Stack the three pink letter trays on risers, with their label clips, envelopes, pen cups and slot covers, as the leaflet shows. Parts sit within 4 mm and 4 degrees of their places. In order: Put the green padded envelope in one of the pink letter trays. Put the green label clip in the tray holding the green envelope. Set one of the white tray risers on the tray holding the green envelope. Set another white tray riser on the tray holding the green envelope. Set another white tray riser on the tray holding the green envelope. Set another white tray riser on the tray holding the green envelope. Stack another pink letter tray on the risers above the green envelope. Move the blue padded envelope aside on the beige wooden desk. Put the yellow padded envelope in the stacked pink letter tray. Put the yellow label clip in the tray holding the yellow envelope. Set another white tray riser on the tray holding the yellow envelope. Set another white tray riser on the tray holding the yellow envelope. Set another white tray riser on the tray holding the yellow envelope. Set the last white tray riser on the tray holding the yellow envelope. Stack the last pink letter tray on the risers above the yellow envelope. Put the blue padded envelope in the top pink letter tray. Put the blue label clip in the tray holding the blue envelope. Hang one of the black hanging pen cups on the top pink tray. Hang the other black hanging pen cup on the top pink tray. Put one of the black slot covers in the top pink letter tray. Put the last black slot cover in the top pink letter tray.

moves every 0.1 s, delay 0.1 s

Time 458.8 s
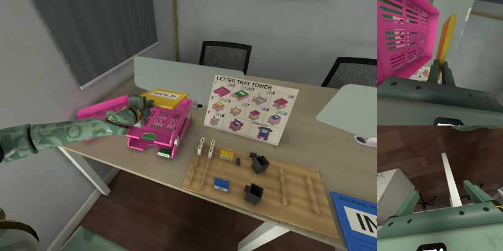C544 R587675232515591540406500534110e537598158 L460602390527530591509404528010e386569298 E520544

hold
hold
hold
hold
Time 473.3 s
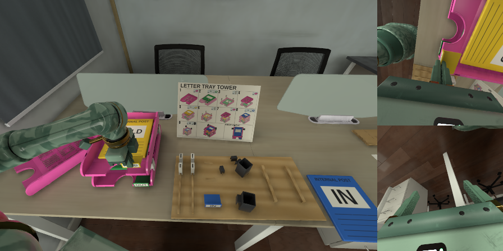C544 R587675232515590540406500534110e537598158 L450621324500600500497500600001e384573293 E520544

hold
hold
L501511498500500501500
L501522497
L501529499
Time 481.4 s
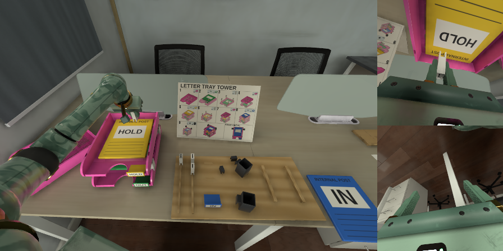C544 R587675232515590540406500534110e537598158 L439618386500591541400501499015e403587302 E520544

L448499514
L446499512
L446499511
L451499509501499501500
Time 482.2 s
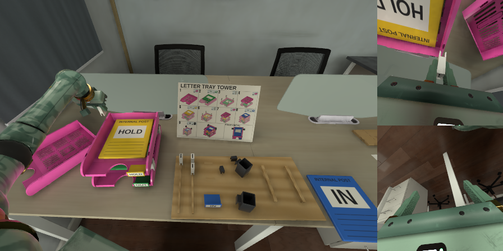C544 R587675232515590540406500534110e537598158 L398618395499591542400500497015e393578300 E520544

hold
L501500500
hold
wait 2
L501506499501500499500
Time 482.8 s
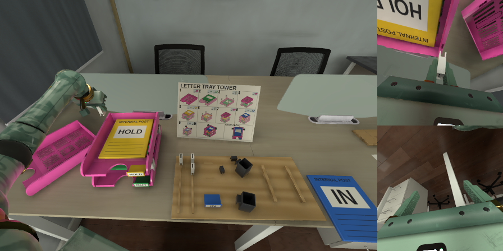C544 R587675232515591540406500534110e537598158 L398618395499591542400500497015e393578300 E520544

L501513499
L500515499
L500513500
L500508500
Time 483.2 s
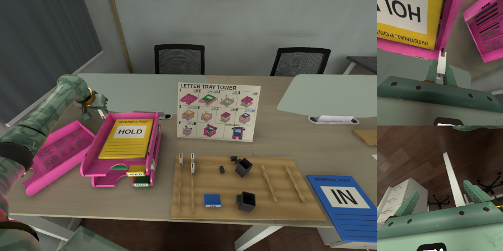C544 R587675232515591540406500534110e537598158 L398623395500590543400501497015e393580299 E520544

L500503499
hold
hold
hold
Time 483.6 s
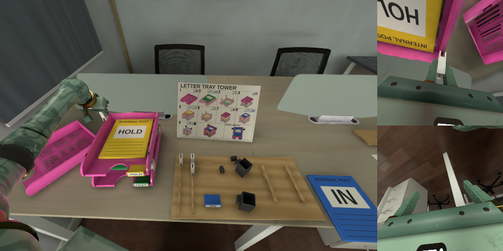C544 R587675232515590540406500534110e537598158 L398625395499590543400501497015e394581299 E520544

L500505500501500500500
L500510500
L500512500
L500511500
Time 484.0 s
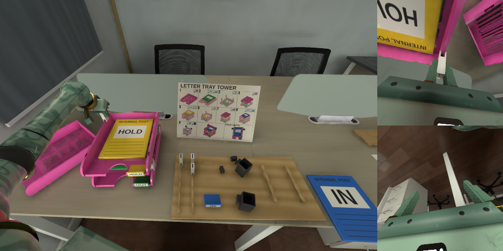C544 R587675232515591540406500534110e537598158 L398628395500590543400501497015e394582298 E520544

L500507499
hold
hold
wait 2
L500503500500500500521
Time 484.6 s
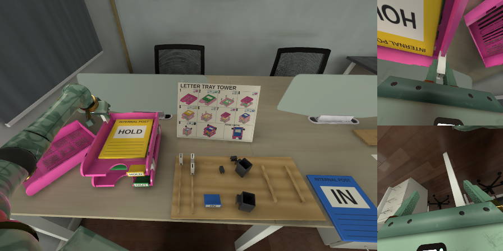C544 R587675232515590540406500534110e537598158 L398630395500590544400501497015e394583298 E520544

hold
L500502500
hold
L500490500
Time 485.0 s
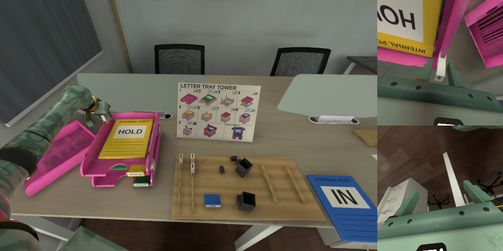C544 R587675232515591540406500534110e537598158 L398631394500590543400501497036e395583298 E520544

L501474500
L504463499e495491502
L508460498e496491503
L520469497e500494504
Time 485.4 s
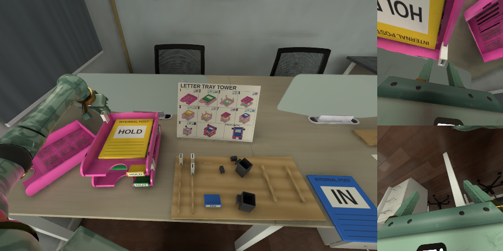C544 R587675232515591540406500534110e537598158 L399619394499590544400501497036e393580299 E520544

L537485494500501500500e505502504
L550498492
L553505491
L552508491499501499500
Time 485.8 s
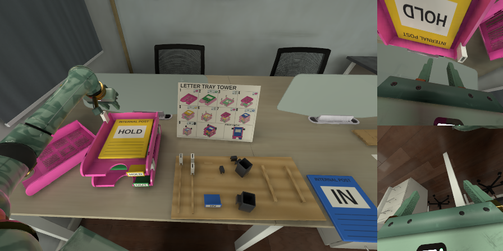C544 R587675232515591540406500534110e537598158 L416613392499590544400500498036e395580300 E520544

L552509489
L551509487
L551509485
L550509483
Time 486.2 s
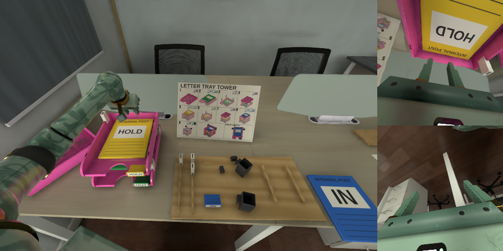C544 R587675232515591540406500534110e537598158 L439617387500590544400501498036e402586302 E520544

L548509481499501500500
L548509478
L547509476
L545512474
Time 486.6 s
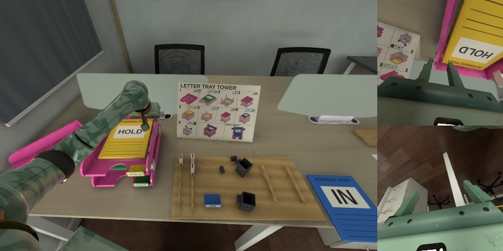C544 R587675232515591540406500534110e537598158 L460620378500590543400500499036e411592304 E520544

L542516473
L540520472499501499500
L539523471
L537524470
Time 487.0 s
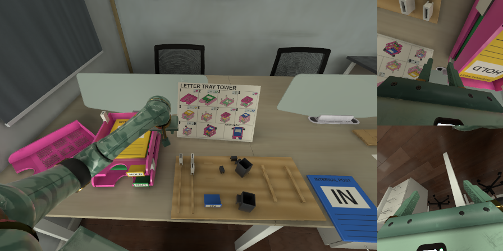C544 R587675232515591540406500534110e537598158 L479628367500590543400501500036e421599302 E520544

L536523469500501500500
L536523468
L535524468
L531522470
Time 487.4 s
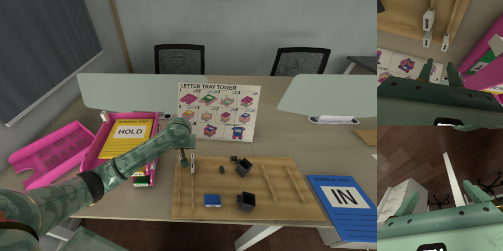C544 R587675232515591540406500534110e537598158 L495638353500590543400500500036e431606296 E520544

L526517474
L517512482499501500500
L508505492
hold
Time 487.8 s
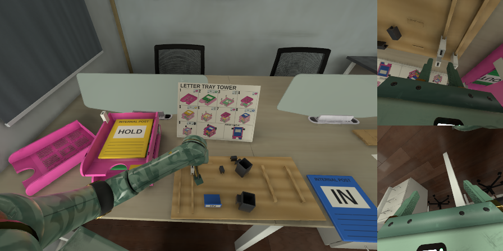C544 R587675232515591540406500534110e537598158 L504645344500590543400500501036e439611291 E520544

hold
hold
hold
L500511500
L500522501
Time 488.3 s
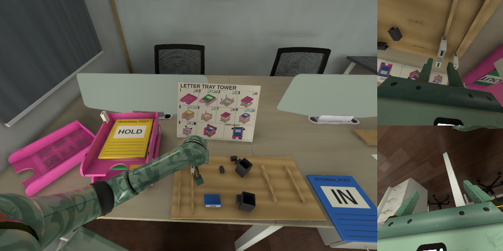C544 R587675232515590540406500534110e537598158 L505645343501591542400500501036e439611291 E520544

L499526501500499500500
L499525500e496499501
L499522499
L499517500
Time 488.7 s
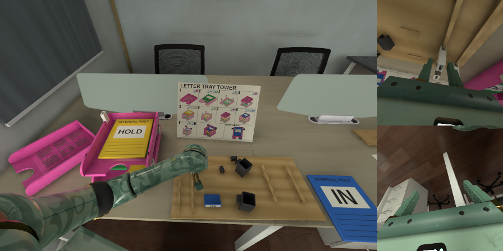C544 R587675232515591540406500534110e537598158 L505657344500591542400500500036e438611291 E520544

L500509500
hold
hold
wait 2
L500500500500500500464
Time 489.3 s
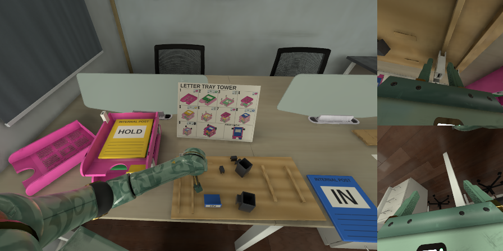C544 R587675232515590540406500534110e537598158 L505660344500591542400500500036e437611291 E520544

hold
hold
hold
L500491500
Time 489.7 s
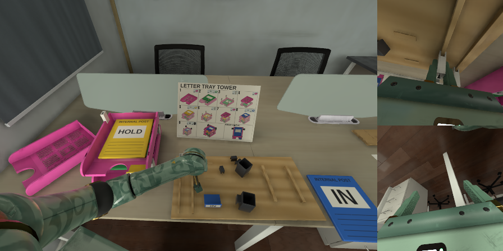C544 R587675232515590540406500534110e537598158 L505660344500591542400500500015e437611291 E520544

L500477500
L498466500
L492461502
L481462506e490496504
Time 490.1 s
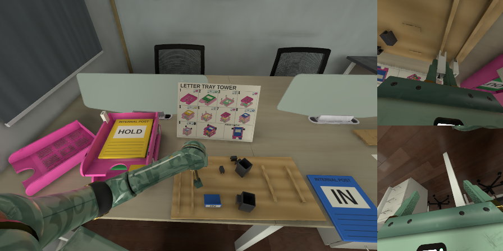C544 R587675232515590540406500534110e537598158 L504649344501591542400500501015e437611291 E520544

L468467511e479494506
L460471514e473493505
L456472514e471491504
L456471513e470489504
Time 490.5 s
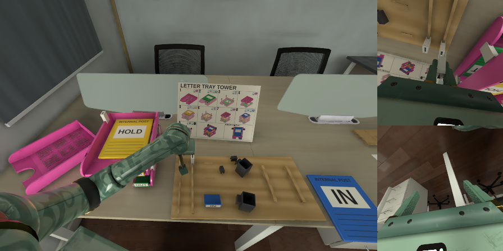C544 R587675232515590540406500534110e537598158 L490635349501591542400501501015e430608292 E520544

L456471512
L455473510500499501500
L454475509
L452480507
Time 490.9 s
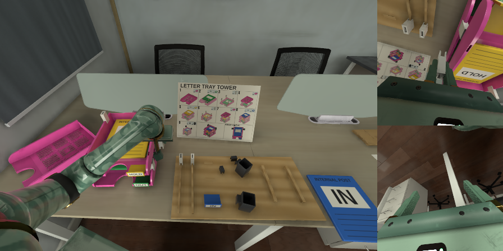C544 R587675232515590540406500534110e537598158 L473624353501590543400501500015e416603293 E520544

L449489504
L448497501e459484479
L449499498e462485475
L448499495e464484471
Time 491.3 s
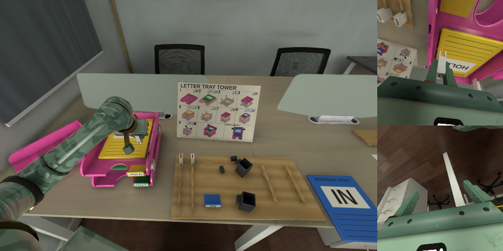C544 R587675232515590540406500534110e537598158 L448619355500591542400501499015e399596288 E520544

L449499492e467484468
L450499490e472487465
L450500488e479492463
L451500486e487498462
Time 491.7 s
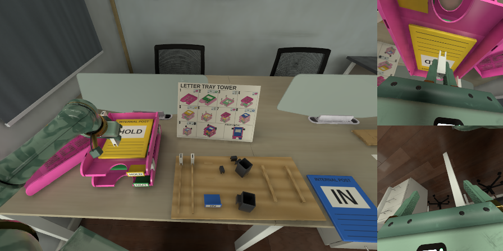C544 R587675232515590540406500534110e537598158 L424619351500591542400501499015e384589274 E520544

L452500485e494502462
L455500485e498504465
L462501487
L474501491
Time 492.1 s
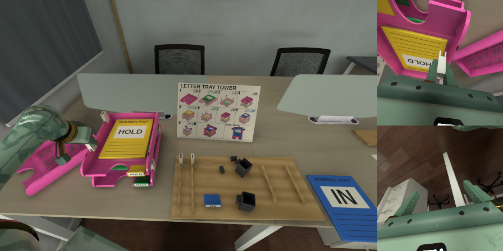C544 R587675232515590540406500534110e537598158 L406619345500591542400501499015e381590258 E520544

L488501496
hold
hold
hold
hold
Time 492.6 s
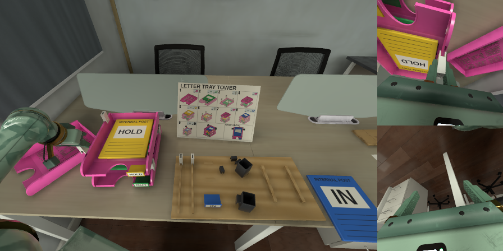C544 R587675232515590540406500534110e537598158 L399620342499591542400500498015e381590253 E520544

L497504499501499500500
L494509499502498500500
L495512499
L498511500501499501500
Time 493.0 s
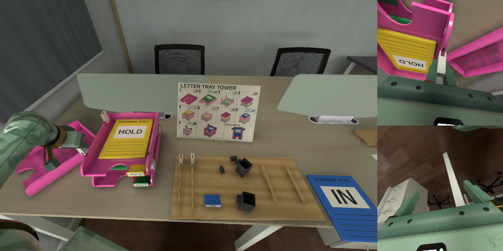C544 R587675232515590540406500534110e537598158 L397623342499590543400500496015e382592251 E520544

L499507500
hold
hold
hold
hold
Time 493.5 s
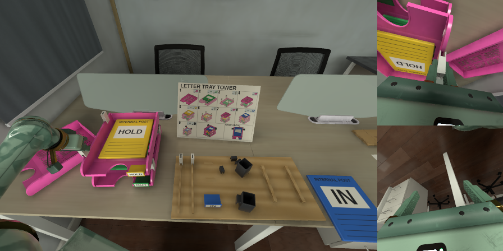C544 R587675232515590540406500534110e537598158 L397625342498590544400500496015e384594250 E520544

L500505500499500499500
L500510500
L500512500
L500511499
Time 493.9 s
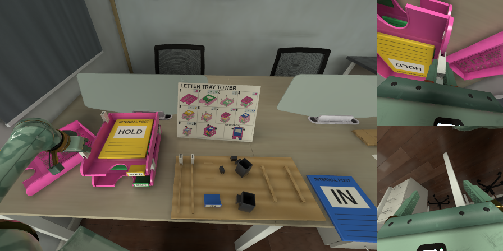C544 R587675232515590540406500534110e537598158 L397628342499590543400500496015e384595250 E520544

L500507499
hold
hold
hold
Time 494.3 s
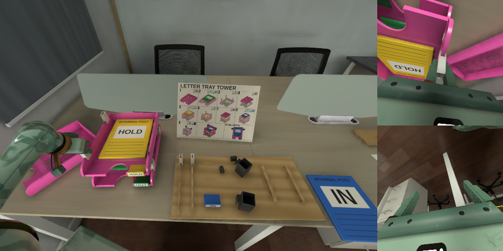C544 R587675232515590540406500534110e537598158 L397630342498590543400500496015e385596249 E520544

hold
hold
hold
L500503500500499500521
hold
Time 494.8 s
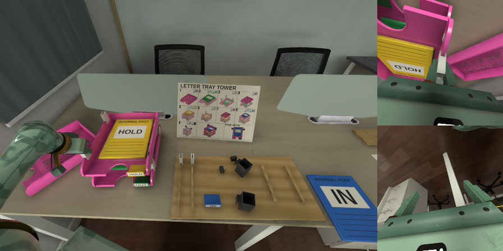C544 R587675232515590540406500534110e537598158 L397630342498590543400500496015e385596249 E520544

hold
hold
L500496500
L500482500500501500500
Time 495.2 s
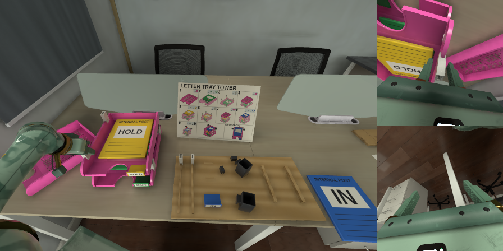C544 R587675232515590540406500534110e537598158 L397631341498590543400500495036e385596249 E520544

L501468499e488486509
L506461500499500498500e484480514
L514462503497498496500e483476521
L530477507495497494500
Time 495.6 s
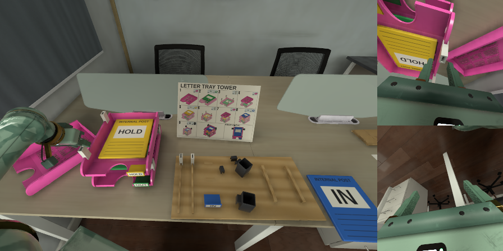C544 R587675232515590540406500534110e537598158 L399616342500591542400502495036e381590252 E520544

L545495510493496492500
L551509510493496491500
L551516509494497493500e503491535
L551516508495498495500e509498536
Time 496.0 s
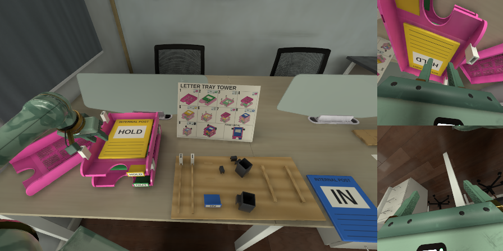C544 R587675232515591540406500534110e537598158 L418615347507594534401512489036e376580267 E520544

L552513507496499496500e515503536
L552510507497501496500e523512534
L553508507498501497500e530520532
L554505506498502499500e536522532
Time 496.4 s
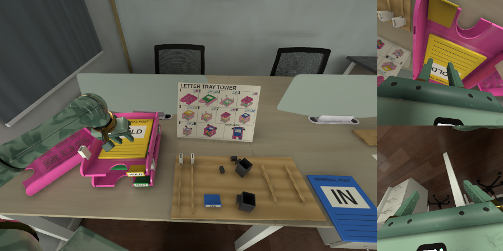C544 R587675232515591540406500534110e537598158 L438620350511595529402516487036e382581282 E520544

L555502505499503501500e541521532
L555502505501503502500e543519528
L553505505503503503500e544518523
L548517505504503504500e543520513
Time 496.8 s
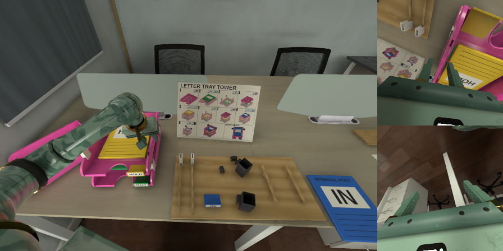C544 R587675232515591540406500534110e537598158 L462622352511595528401514491036e400590296 E520544

L543529504505504504500e540523503
L537536504506504505500
L534539505507503505500
L528534506508503505500
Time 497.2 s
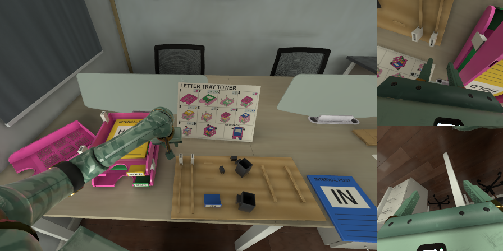C544 R587675232515591540406500534110e537598158 L483635355505594534400506497036e418599300 E520544

L522528505508503505500
L511516502
L503506500
hold
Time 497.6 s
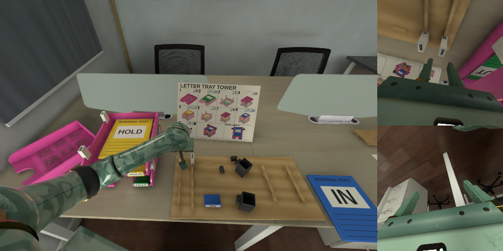C544 R587675232515591540406500534110e537598158 L491644356500591542400500500036e427604299 E520544

hold
L499500500
hold
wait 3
L500511500
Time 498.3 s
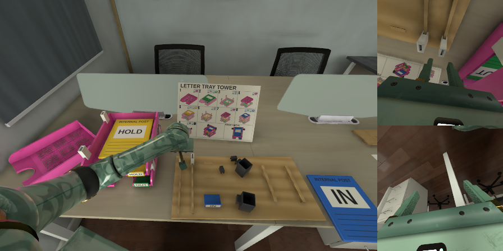C544 R587675232515591540406500534110e537598158 L491645356501591542400500501036e427604298 E520544

L500522500
L500527500501501500500
L499527499
L499523499
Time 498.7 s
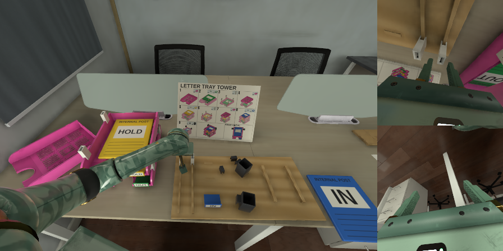C544 R587675232515591540406500534110e537598158 L491653356500591542400500501036e427605297 E520544

L500517499
L500509500
L500502500500500500500
hold
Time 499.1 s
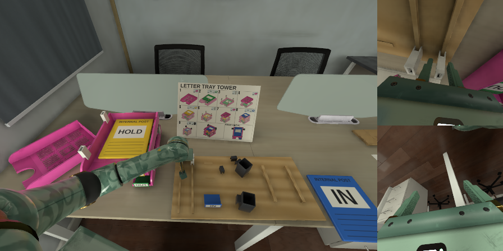C544 R587675232515591540406500534110e537598158 L491660356501591543400500501036e428606295 E520544

hold
hold
L500499500500500500464
hold
hold
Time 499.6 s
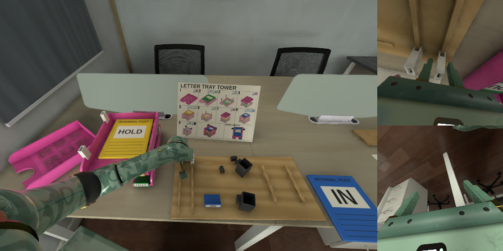C544 R587675232515591540406500534110e537598158 L491660356501591542400500501021e428606296 E520544

hold
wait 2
L500492500e498497504
L500477500
L498465502
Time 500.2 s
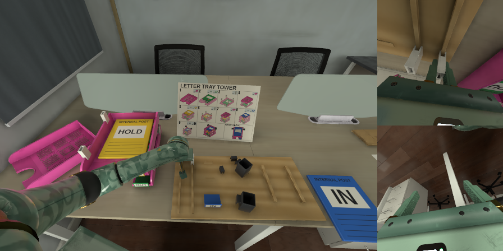C544 R587675232515591540406500534110e537598158 L491659356501590543400500501015e427605296 E520544

L494460506
L487462515
L478466527500499501500
L472469533500498500500
